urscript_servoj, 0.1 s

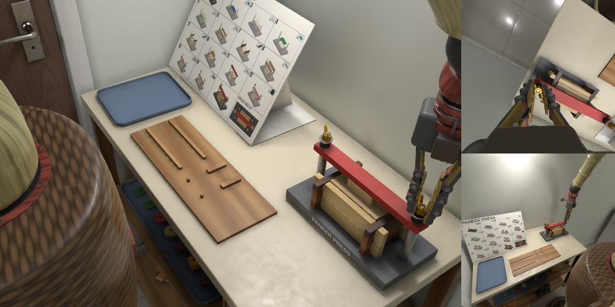R joints 14 33 33 78 0 36 126, 639 -151 164, 0 0 -100, -64 77 0, 16. Torso joints 405. Camera 140 -510 732, 32 69 -66, 91 -42 0
servoj([0.2455, 0.5803, 0.5729, 1.3613, 0.0070, 0.6210, 2.2020])
rq_move(225)
set_torso([0.405])

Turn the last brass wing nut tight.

servoj([0.2449, 0.5808, 0.5721, 1.3616, 0.0205, 0.6170, 2.6976])
rq_move(236)
